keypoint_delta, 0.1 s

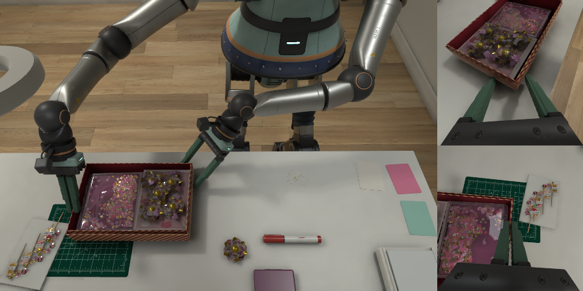R -366 676 285, -1 84 -55, -100 0 1, 4. L -91 704 391, -61 68 -40, -56 0 83, 62. Camera 731, -2 83 56, 100 2 0

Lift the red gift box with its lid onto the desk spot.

R501500500496499500505499500 L497500501502499495497499503
